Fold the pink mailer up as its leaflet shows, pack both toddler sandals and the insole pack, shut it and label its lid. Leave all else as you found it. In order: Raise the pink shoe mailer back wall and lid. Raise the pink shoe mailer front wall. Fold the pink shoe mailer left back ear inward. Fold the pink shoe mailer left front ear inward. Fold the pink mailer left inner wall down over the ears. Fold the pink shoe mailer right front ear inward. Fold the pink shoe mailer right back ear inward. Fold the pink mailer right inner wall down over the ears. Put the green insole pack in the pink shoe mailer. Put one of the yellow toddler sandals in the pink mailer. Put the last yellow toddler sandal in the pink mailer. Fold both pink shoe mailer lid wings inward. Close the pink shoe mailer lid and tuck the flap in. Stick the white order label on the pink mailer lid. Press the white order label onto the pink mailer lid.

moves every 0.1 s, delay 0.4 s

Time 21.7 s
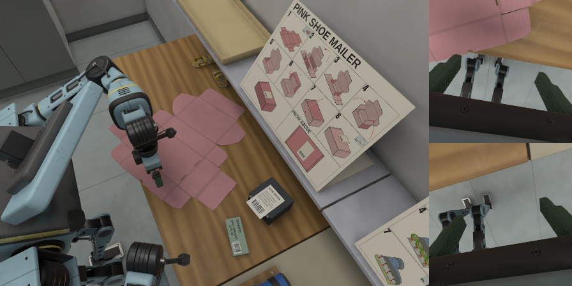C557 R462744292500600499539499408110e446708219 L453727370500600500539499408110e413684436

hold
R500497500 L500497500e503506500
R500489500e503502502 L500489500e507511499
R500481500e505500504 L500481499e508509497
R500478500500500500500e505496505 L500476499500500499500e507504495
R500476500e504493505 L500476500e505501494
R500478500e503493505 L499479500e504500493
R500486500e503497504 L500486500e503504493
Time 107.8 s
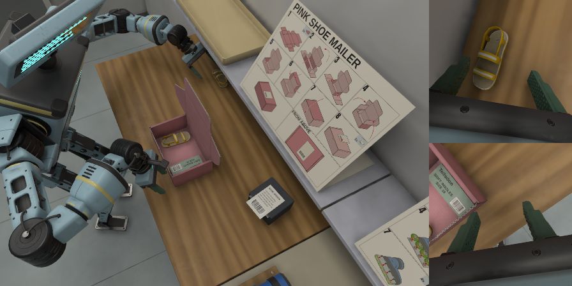C557 R458745366534594500500500400063e396692302 L497762522565569469426550456086e391729571

L527508502494500513494
L525509502494500513494
L518514498492500515500
L511519495492500517494
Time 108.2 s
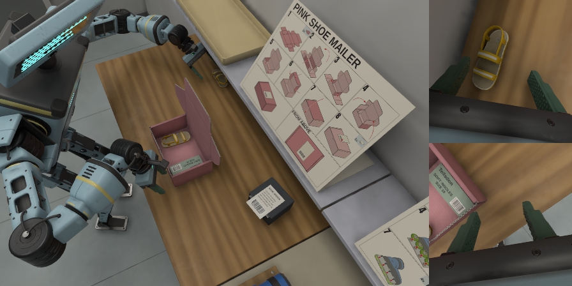C557 R458745367534594500500500400063e396692302 L498763523563571468424547455086e393730570

L506516496493500515500
L502510499494499512495
L500507501496499509500
L500504500497500506494
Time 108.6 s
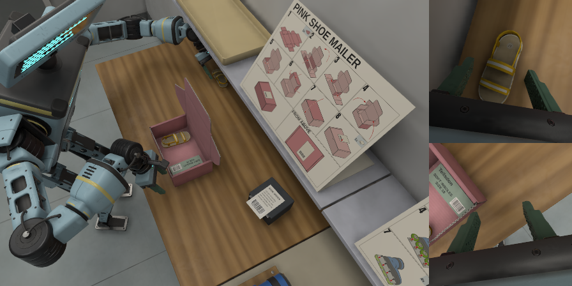C557 R458745366534594500500500400063e396692302 L509768523547578459416524451076e407731559

L500502500499500503500
L500501500500500501494
hold
L500501501500500500494
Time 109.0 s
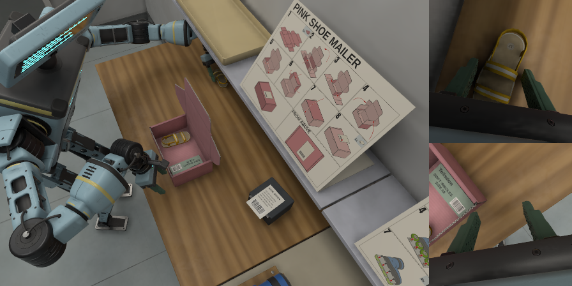C557 R458745367534594500500500400063e396692302 L510774522530582451414502450059e417730549

hold
L499498500501499499500
L495488498502497497494
L489479495504495494500
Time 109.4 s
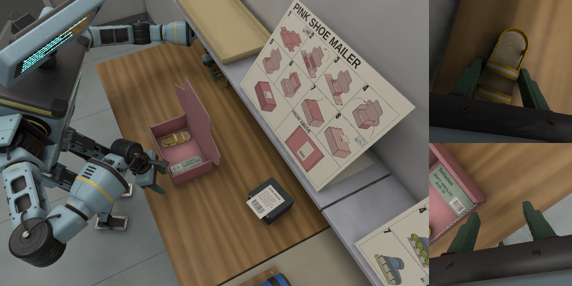C557 R458745366534594500500500400063e396692302 L510774522529582450413500450054e417730549

L479481490504494492494
L471490485504494492500
L469495484504494492500
L468494483504494493494
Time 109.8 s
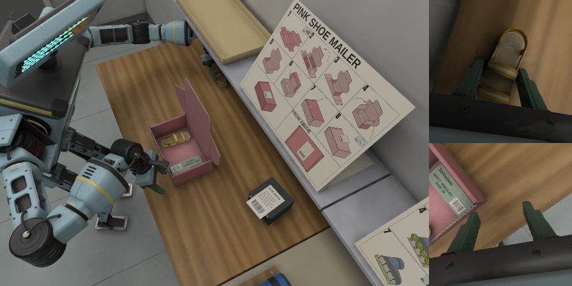C557 R458745367534594500500500400063e396692302 L509771521533582453415504447047e412730555

L467489482502490497494
L466485482499485500504
L467481484498483502500
L468478486497483502504
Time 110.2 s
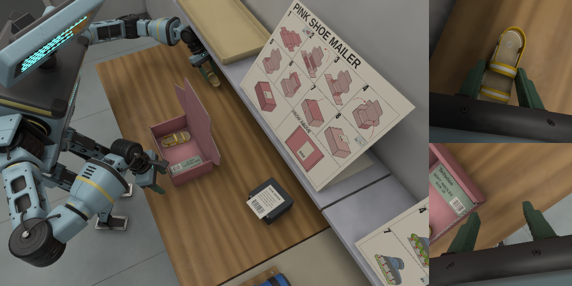C557 R458745367534594500500500400063e396692302 L498766516546580462421517441044e401731564

L469476488498483502500
L471475490498483502504e501492503
L477478493498486502500
L484484496499490502500
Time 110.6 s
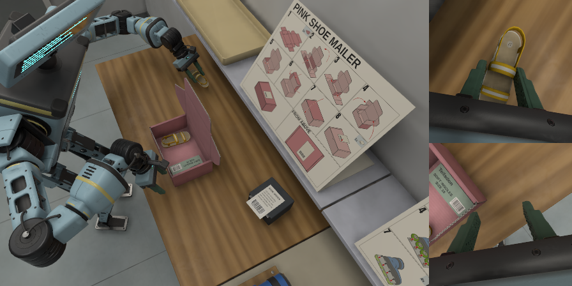C557 R458745366534594500500500400063e396692302 L483760509554580473435519426041e393729570

L492491497499495501504
hold
L500500500
hold
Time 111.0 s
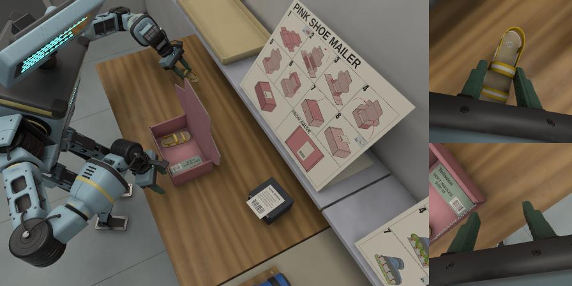C557 R458745366534594500500500400063e396692302 L471750505557580484454515412040e392726571

hold
hold
B500499501
B499496503
B498492506
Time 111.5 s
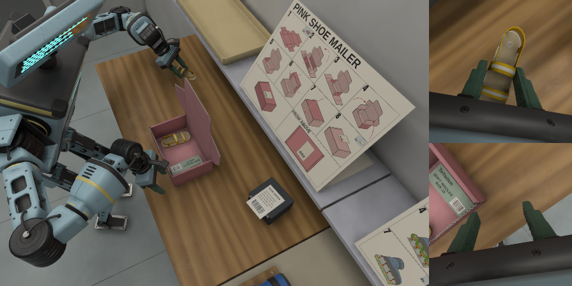C557 R458745367534594500500500400063e396692302 L469748504557581486458514410040e393726571

B497488509
B496485513
B495481516
B495478518
B494474521
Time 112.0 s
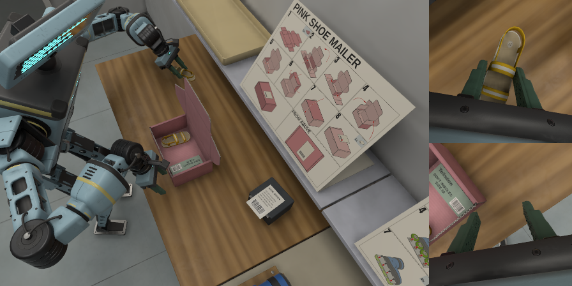C557 R458745366534594501502500400063e398692300 L467748503558581487460514410040e390726569

L500500499 B493471524
B493469526
B492467527
B492465528
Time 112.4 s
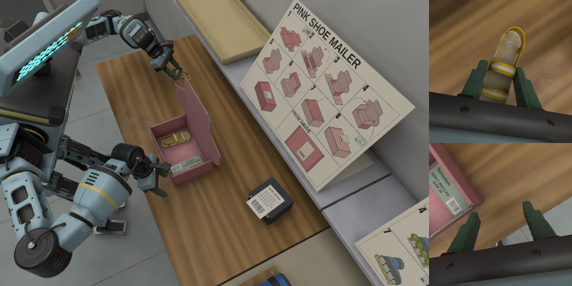C557 R460745363534594502507500400063e401692296 L462748501558581489464514408040e384726564

B492464530
B491463531
B491462531
B491462531
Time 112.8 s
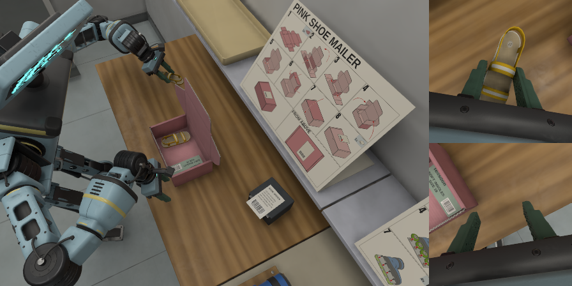C557 R462745359534594505515500401063e409692288 L453748497559581494471514405040e371726554

B491462531
B492463531
B492464530
B492466528
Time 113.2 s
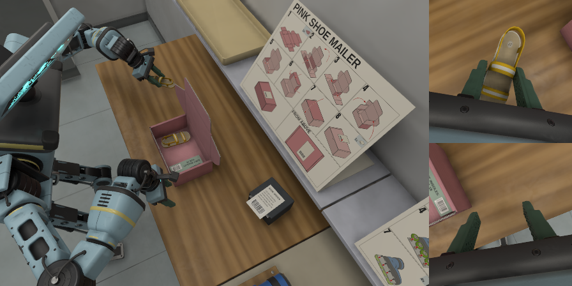C557 R466745354533594509525500403063e422692276 L442748489559581500482514403040e353726536

B492467526
B493470525
B494472523
B494475521
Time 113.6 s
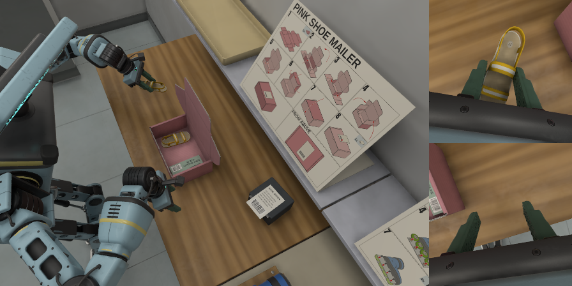C557 R470745350532594512534500406063e434692269 L434748483559581506491514401040e340726521

B495479518
B495482515
B496486512
B497490508
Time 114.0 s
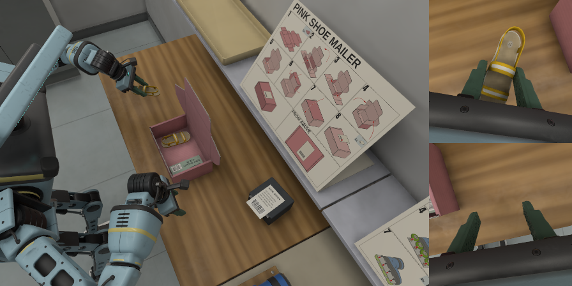C557 R473745347531594514540500408063e441692264 L429748477558581510497514401040e333726511

B499493505
hold
hold
hold
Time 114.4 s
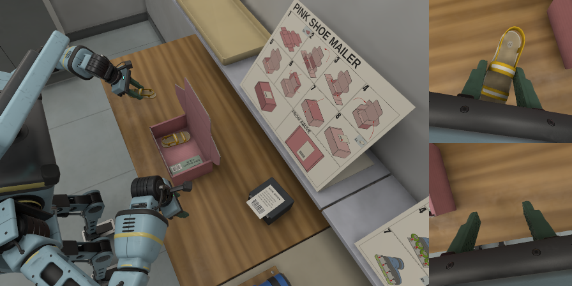C557 R475745345531594515544500410063e447692261 L425748474558581512502514401040e328726502

hold
hold
hold
L516497478498495502500
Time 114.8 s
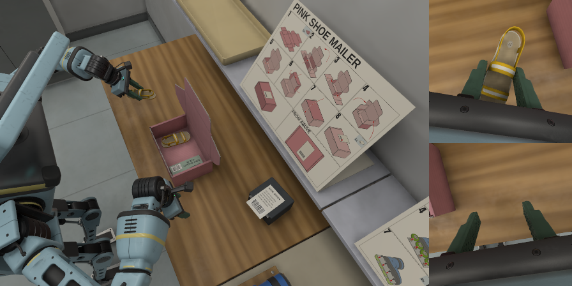C557 R475745345531594515544500410063e448692260 L425748473558581512502514401040e327726500

L531494455496490504500
L538492445495488506500
L538491445495488506500
L536491445495488505500e572488466
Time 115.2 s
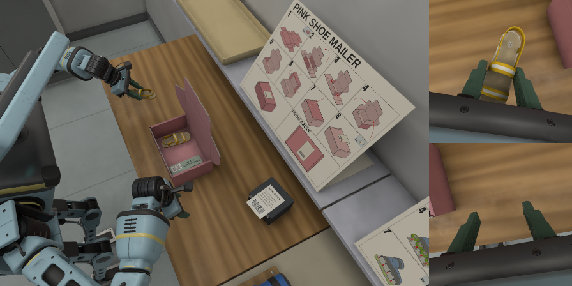C557 R475744345531594515544500410063e448692261 L427747470557581513505512401040e333728499

L536492446496488504500e563469470
L536492447496489504500e556458470
L536493447495489505500e551461463
L536492447494488505500e546469454
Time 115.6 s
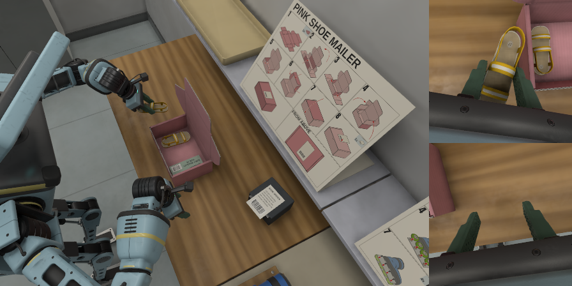C557 R475745345531594515544500410063e448692260 L444744446547587516522506403040e368730485

L534494450494489504500e539474452
L523507470497494502500e520489471
L512521492499498500500
L507527504499500498500
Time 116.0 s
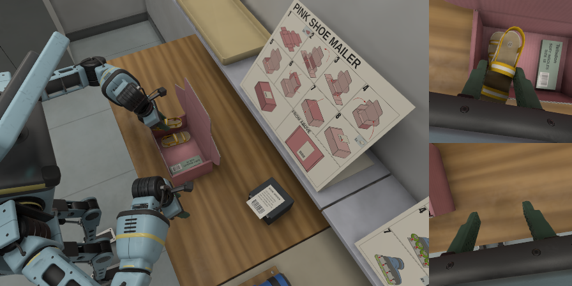C557 R475745345531594515544500410063e448692261 L460741423536591518540502408040e391713468

L506528505
L505528503
L504528501501500499500
L503527501
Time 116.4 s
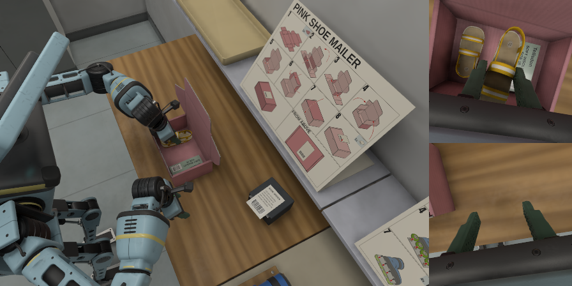C557 R475745345531594515544500410063e448692260 L466746415534592518545501411040e397711460

L501527501500500499500
L500528501500501499500
L500527500
L500522500
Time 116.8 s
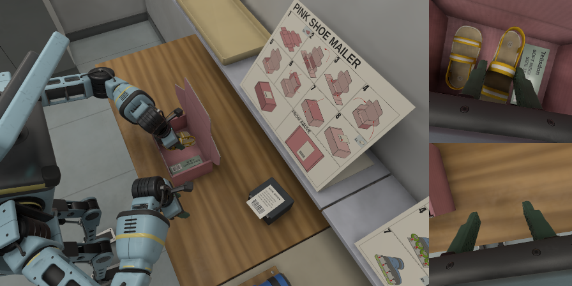C557 R475745345531594515544500410063e448692260 L469758416536592518545500411040e395718460

L500515500500500500518
L500508500
hold
hold
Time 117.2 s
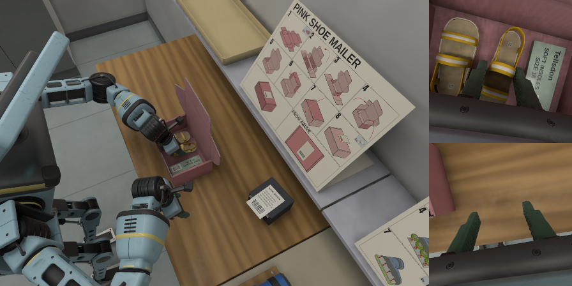C557 R475745345531594515544500410063e448692260 L469770416536591518544500410040e394725460

hold
hold
hold
hold
